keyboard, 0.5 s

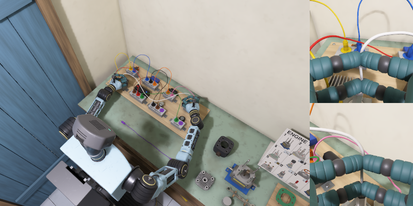R 185 1286 836, -12 21 97, 99 0 12, 0, tips 19 -3 109, 19 7 109, -19 5 111, -19 -5 110. L -255 1285 1018, 50 21 84, 86 0 -51, 0, tips 19 4 109, 19 -6 109, -19 -5 110, -19 5 110. Base. Camera 1408, -3 85 53, 100 3 0

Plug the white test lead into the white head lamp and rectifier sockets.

R> f4 w1 L> d1 f5 w2
